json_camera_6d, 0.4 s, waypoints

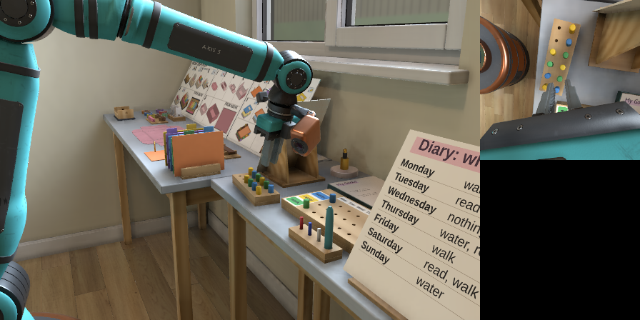R 74 -1 1067, -17 87 45, 71 -21 67, 20. Camera 404, -2 -96 -28
{"arm": {"position": [0.074, -0.001, 1.067], "rotation": [-0.682, -0.439, 0.584, 0.710, -0.209, 0.672], "gripper": 0.020}}

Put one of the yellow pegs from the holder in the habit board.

{"arm": {"position": [0.061, 0.019, 1.103], "rotation": [-0.663, -0.452, 0.597, 0.729, -0.207, 0.653], "gripper": 0.020}}
